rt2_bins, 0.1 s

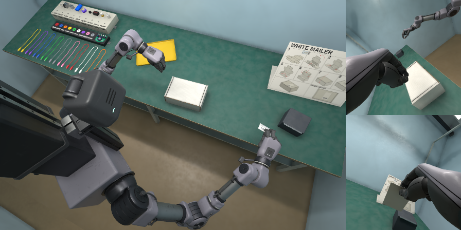R 674 -327 216, 70 43 -57, 56 15 81, 0, tips 15 46 123, 21 56 125, 5 56 124, -12 43 55, -28 40 50. L 491 280 251, 13 -28 -95, -38 87 -31, 0, tips 15 -41 124, 21 -51 125, 5 -49 125, -12 -41 60, -27 -39 54. Base. Camera 234 -318 1109, 15 36 -92, 79 -60 -10

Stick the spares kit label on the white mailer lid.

0 128 128 128 128 128 128 254 128 128 128 128 128 128 128 128 128 128 128 128 128 128 128 128 128 128 128 128 128 255 128 128 128 128 128 128 128 128 128 128 128 128 128 128 128 112 145 127
